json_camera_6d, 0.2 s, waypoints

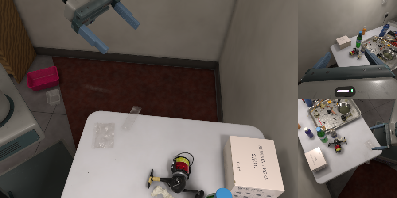R -69 -150 592, 73 69 4, -55 61 -57, 110. Camera 731, 0 -63 -77
{"arm": {"position": [-0.069, -0.150, 0.592], "rotation": [0.417, -0.387, -0.822, -0.548, 0.615, -0.567], "gripper": 0.110}}

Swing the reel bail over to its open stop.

{"arm": {"position": [-0.049, -0.135, 0.580], "rotation": [0.488, -0.401, -0.775, -0.494, 0.605, -0.624], "gripper": 0.110}}
